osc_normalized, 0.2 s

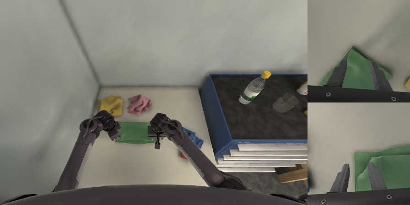R 438 -25 865, 6 -1 -100, 1 100 -1, 34. L 455 218 864, 6 -2 -100, 85 52 5, 44. Base. Head 0 54. Camera 128 1 1643, 58 0 -81, 0 -100 0

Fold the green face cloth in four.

[0.001, 0.012, -0.010, 0.010, 0.014, 0.001, 0.42, 0.012, -0.020, -0.026, 0.012, 0.014, -0.179, 0.20, 0.000, 0.000, 0.000, 0.000, 0.000]
